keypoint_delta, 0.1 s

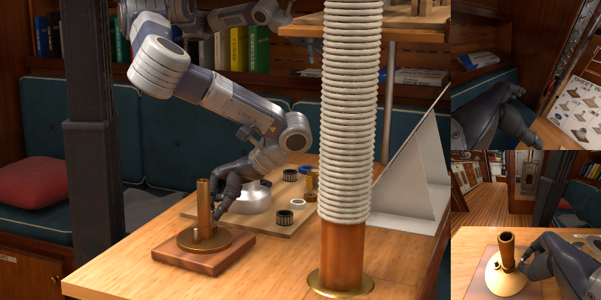R -28 504 1204, -37 87 -31, -65 0 76, 0, tips 17 37 124, 17 54 125, 6 45 63, -10 43 56, -22 42 51. L 295 286 1834, 36 71 -61, -86 0 -50, 96, tips 15 12 123, 21 -106 124, 4 -106 125, -13 -107 122, -28 -104 102. Base. Camera 1440, 0 29 96, 100 1 0

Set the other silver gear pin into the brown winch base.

R500503500503501496497501503t500514495i502487494m500500500r500500500l500500500 L500500500
